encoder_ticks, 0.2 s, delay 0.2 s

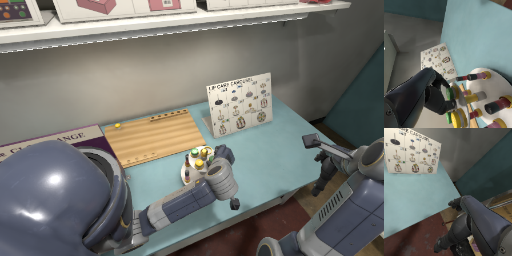R joints -32 43 20 113 -24 -115 -5, 479 -116 319, 0 0 -100, 100 0 0, 96, tips 15 -12 123, 21 106 124, 4 106 125, -13 107 122, -28 104 102. L joints 47 10 -81 114 -35 -84 -6, 454 179 175, 23 65 -72, -94 34 1, 18, tips 15 -23 124, 15 -68 126, 7 -45 63, -10 -43 56, -22 -42 51. Torso joints 685. Base. Head 34 45. Camera 100 46 728, 58 39 -71, 56 -83 0
1683,2543,2272,3336,1780,739,1995,96,15,-12,123,21,106,124,4,106,125,-13,107,122,-28,104,102,2583,2157,1129,3349,1645,1094,1982,18,15,-23,124,15,-68,126,7,-45,63,-10,-43,56,-22,-42,51,685,0,0,2048,2433,2565

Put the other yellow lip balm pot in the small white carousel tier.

1684,2543,2272,3336,1780,739,1994,96,15,-12,123,21,106,124,4,106,125,-13,107,122,-28,104,102,2458,2237,1188,3362,1684,998,2023,27,15,-19,124,15,-76,126,7,-44,69,-10,-41,60,-22,-40,54,685,0,0,2048,2434,2565
